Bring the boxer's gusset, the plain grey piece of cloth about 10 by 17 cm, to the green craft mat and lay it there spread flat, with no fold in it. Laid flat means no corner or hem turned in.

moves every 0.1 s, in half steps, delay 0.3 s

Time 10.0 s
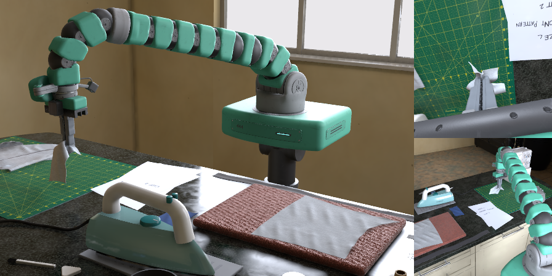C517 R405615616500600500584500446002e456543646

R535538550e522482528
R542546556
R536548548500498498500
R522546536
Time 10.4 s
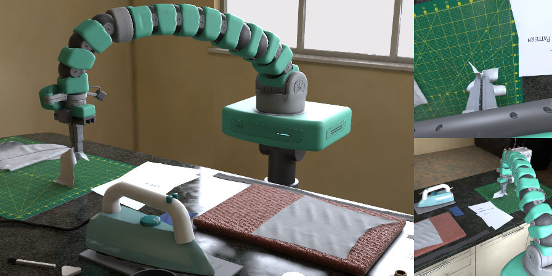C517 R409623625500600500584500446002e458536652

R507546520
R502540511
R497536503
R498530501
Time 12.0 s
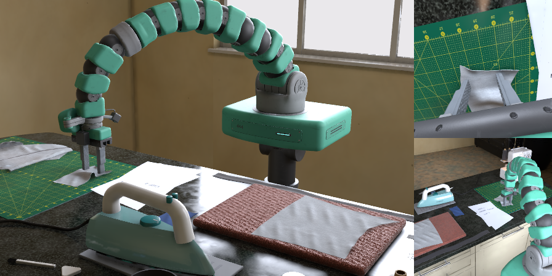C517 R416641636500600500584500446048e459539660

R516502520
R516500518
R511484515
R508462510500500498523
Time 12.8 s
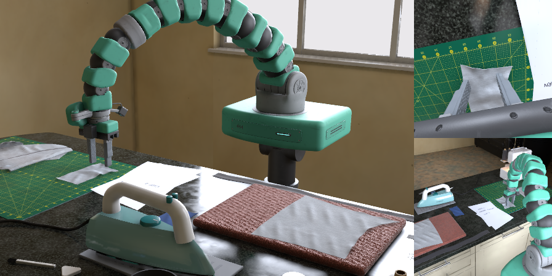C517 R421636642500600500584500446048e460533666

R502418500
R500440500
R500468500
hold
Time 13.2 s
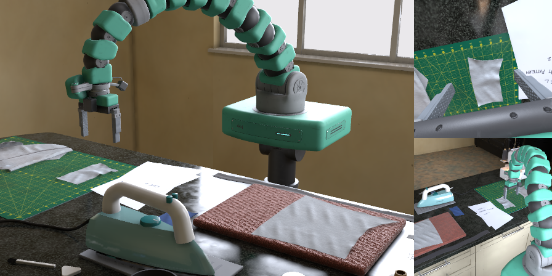C517 R421617642499600499584500446110e465520670

hold
hold
R501496502
hold
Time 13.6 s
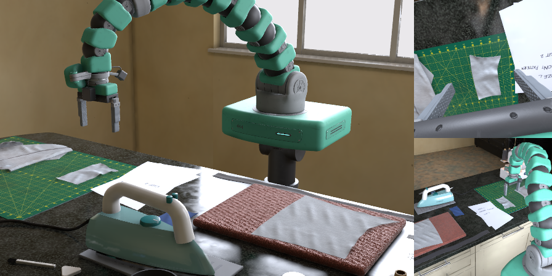C517 R421611642500600500584500446110e466516670

hold
hold
hold
hold
hold
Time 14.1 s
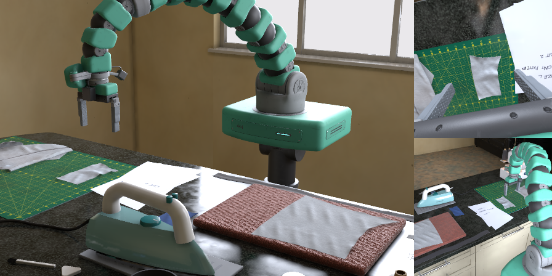C517 R421611643500600500584500446110e466516670

hold
hold
hold
hold
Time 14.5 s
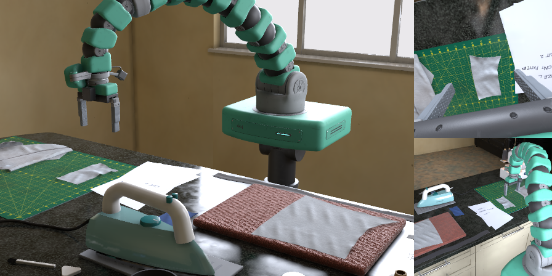C517 R421611642500600500584500446110e466516670

hold
hold
hold
hold
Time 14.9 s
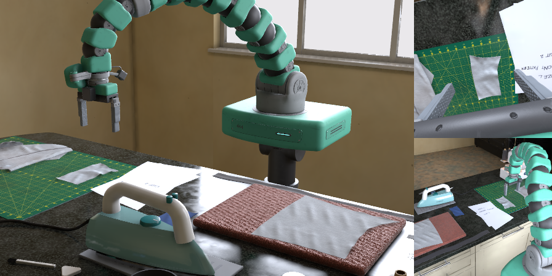C517 R421611642500600500584500446110e466516670

done
